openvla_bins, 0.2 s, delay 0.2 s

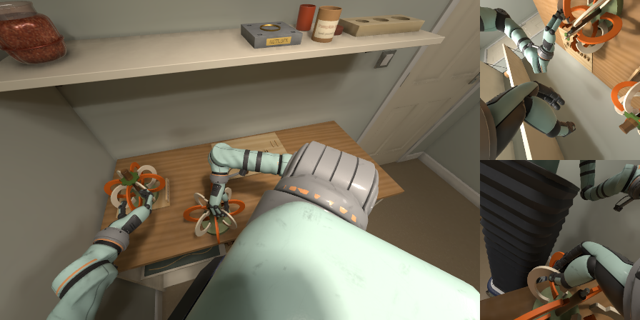R -53 186 633, 30 78 54, -54 61 -58, 1, tips 13 31 105, 17 45 105, 4 44 106. L -293 109 493, -55 -44 71, -82 42 -38, 35, tips 12 -15 104, 18 -63 105, 3 -63 105. Base. Head -57 49. Camera 750, 0 -65 -76

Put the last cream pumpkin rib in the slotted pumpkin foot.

129 127 128 128 128 128 17 128 126 128 128 129 128 128 129 128 128 128 128 128 128 128 113 128 128 128 128 128 128 128 128 128 128 128 128 128 128
